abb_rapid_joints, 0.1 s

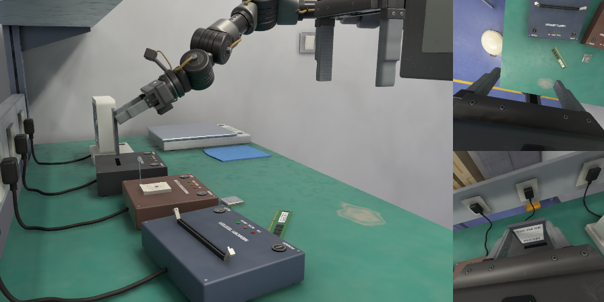R joints 94 27 -124 71 -17 -33 -49, 829 -286 162, 88 -4 -47, -5 -100 -1, 69. L joints 119 20 -121 80 -75 30 147, 600 228 269, 0 0 -100, 0 -100 0, 110. Torso joints 781. Camera 945 666 294, -36 -91 -23, -93 37 -1
T_ROB_R: MoveAbsJ [93.6,27.5,-123.8,70.8,-16.7,-32.6,-49.3], vmax, fine, tool0;
T_ROB_R: g_MoveTo 68.8;
T_ROB_L: MoveAbsJ [119.3,19.7,-121.1,80.0,-74.8,30.5,146.8], vmax, fine, tool0;
T_ROB_L: g_MoveTo 110.0;
Set_torso [780.9];

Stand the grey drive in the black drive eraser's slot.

T_ROB_R: MoveAbsJ [92.7,27.1,-124.3,70.2,-15.4,-33.2,-50.0], vmax, fine, tool0;
T_ROB_R: g_MoveTo 60.0;
